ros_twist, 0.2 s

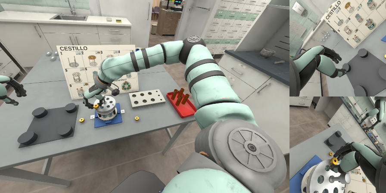R 494 -79 116, 0 0 -100, 35 94 0, 22, tips 13 22 104, 20 56 105, 5 57 105. L 587 136 202, 0 0 -100, -94 34 0, 28, tips 13 -19 105, 20 -59 106, 5 -60 106. Base. Camera 140 -52 499, 52 -47 -71, -60 -79 9

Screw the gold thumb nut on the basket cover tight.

right_twist: {linear: {x: 0.000, y: -0.002, z: -0.002}, angular: {x: 0.00, y: 0.00, z: 0.00}}
right_gripper: {position: 0.013}
right_thumb: {thumb_x: 0.000, thumb_y: 0.020, thumb_z: 0.000}
right_index: {index_x: -0.001, index_y: -0.016, index_z: 0.000}
right_middle: {middle_x: 0.005, middle_y: -0.020, middle_z: 0.000}
left_twist: {linear: {x: 0.000, y: 0.000, z: 0.000}, angular: {x: 0.00, y: 0.00, z: 0.00}}
left_gripper: {position: 0.028}
left_thumb: {thumb_x: 0.000, thumb_y: 0.000, thumb_z: 0.000}
left_index: {index_x: 0.000, index_y: 0.000, index_z: 0.000}
left_middle: {middle_x: 0.000, middle_y: 0.000, middle_z: 0.000}
cmd_vel: {linear: {x: 0.000, y: 0.000}, angular: {z: 0.00}}
